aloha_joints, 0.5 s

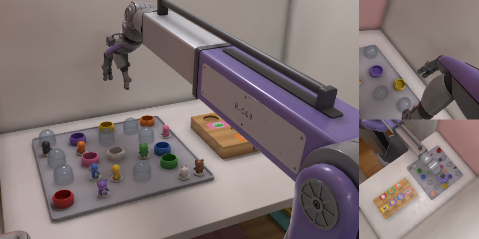R joints 34 95 247 11 -60 -17, 764 -420 199, 0 1 -100, 95 -32 -1, 82, tips 15 -1 122, 24 96 121, 6 96 123, -9 31 79, -18 33 70. Torso joints 641. Base. Camera 60 447 605, 44 -78 -43, -87 -49 0
[0.585, 1.654, 0.247, 0.184, -1.039, -0.300, 0.88, 0.015, -0.001, 0.122, 0.024, 0.096, 0.121, 0.006, 0.096, 0.123, -0.009, 0.031, 0.079, -0.018, 0.033, 0.070, 0.641, 0.000, 0.000, 0.000]

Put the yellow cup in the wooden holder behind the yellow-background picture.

[0.533, 1.534, 0.306, 0.023, -0.890, -0.043, 0.87, 0.015, -0.001, 0.122, 0.024, 0.095, 0.121, 0.006, 0.096, 0.123, -0.009, 0.031, 0.079, -0.018, 0.033, 0.071, 0.641, 0.000, 0.000, 0.000]
